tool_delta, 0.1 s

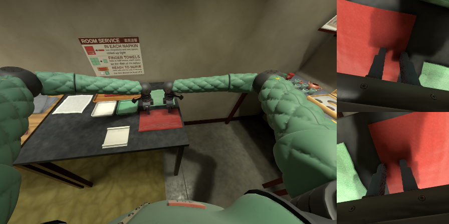R 11 623 621, 0 100 0, 11 0 -99, 26. L -147 622 601, 0 100 1, -11 -1 99, 26. Base. Head -7 46. Camera 1436, 1 72 69, 100 -1 0

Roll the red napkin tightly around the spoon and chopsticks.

R500500503500500500500 L500500503 B500500500 E500500
